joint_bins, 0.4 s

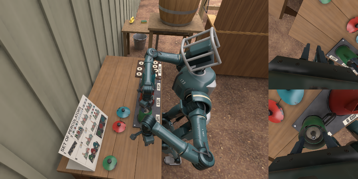R joints 106 -8 -104 90 -74 74 -56, 349 122 133, 0 0 -100, -51 -86 0, 63. L joints 121 91 -102 116 -82 107 -132, 331 429 222, 1 0 -100, 36 -93 0, 24. Torso joints 369. Base. Camera 347 860 1103, 8 -69 -72, -99 -12 0

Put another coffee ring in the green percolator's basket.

149 148 150 139 146 151 123 132 128 128 128 128 128 128 128 56 128 128 128 128
